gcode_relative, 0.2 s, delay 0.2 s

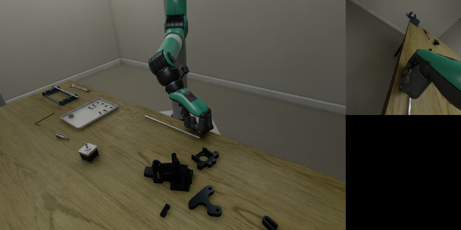R 646 -37 2, 1 1 -100, 79 61 1, 0, tips 24 44 133, 28 69 135, 9 54 87. Camera 1241 -161 467, -84 6 -54, 12 99 -7

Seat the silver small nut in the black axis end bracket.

G91 G1 X0.0 Y0.0 Z7.8 A0.0 B0.0 C0.0 S0.5
M100 (middle) 0.0 0.5 -1.5
